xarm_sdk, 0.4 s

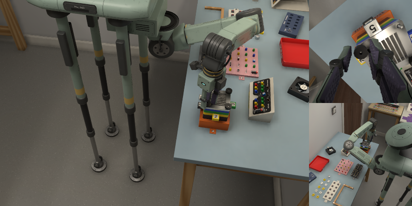R 453 -306 136, 0 0 -100, 51 86 0, 31. Base. Camera 443 -1081 1025, -15 63 -77, 98 22 0
arm.set_servo_cartesian([452.6, -306.2, 135.7, 179.8, 0.2, 149.0])
arm.set_gripper_position(219)
base.move(0.0, 0.0, 0.0)

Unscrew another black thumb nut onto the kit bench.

arm.set_servo_cartesian([452.6, -306.0, 135.5, 179.8, 0.2, 116.7])
arm.set_gripper_position(127)
base.move(-0.1, -0.2, 0.0)
